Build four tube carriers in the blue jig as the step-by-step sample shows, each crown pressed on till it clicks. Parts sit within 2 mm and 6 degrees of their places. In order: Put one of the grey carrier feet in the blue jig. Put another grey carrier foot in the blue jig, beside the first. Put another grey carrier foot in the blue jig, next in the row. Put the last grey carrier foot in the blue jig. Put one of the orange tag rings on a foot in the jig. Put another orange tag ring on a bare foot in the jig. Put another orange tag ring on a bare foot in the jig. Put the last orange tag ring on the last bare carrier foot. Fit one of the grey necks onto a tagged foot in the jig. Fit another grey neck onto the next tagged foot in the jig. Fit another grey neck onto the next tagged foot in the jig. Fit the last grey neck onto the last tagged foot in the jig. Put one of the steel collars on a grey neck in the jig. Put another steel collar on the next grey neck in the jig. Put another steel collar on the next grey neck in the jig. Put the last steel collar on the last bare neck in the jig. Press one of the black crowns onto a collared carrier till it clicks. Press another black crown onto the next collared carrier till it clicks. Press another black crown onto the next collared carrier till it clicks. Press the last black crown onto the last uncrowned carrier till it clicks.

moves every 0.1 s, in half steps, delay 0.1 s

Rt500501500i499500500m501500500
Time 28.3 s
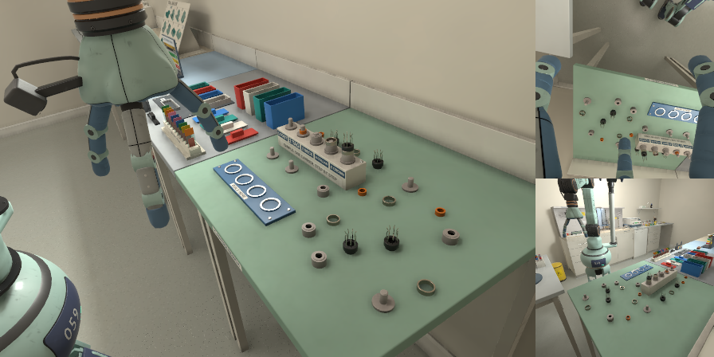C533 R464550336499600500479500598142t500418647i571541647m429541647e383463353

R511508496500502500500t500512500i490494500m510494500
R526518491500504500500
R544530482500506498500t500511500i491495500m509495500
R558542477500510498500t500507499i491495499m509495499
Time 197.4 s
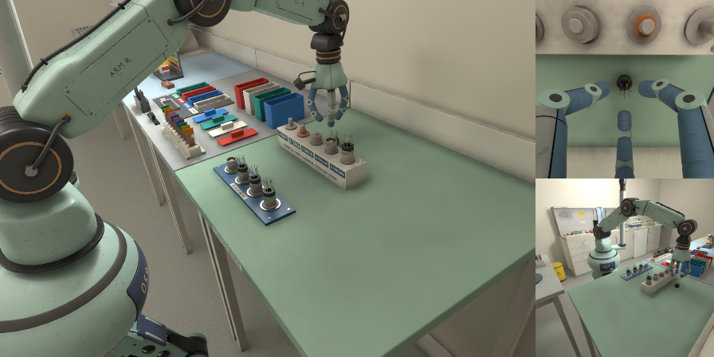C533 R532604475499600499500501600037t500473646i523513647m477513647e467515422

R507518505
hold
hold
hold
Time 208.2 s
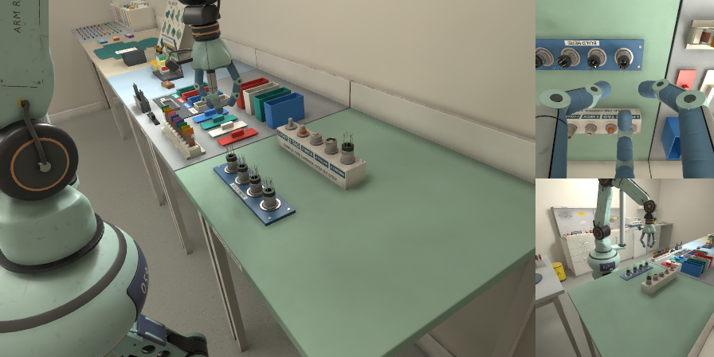C533 R464577453500600500500500600036t500474646i523513646m478513646e425468392

done
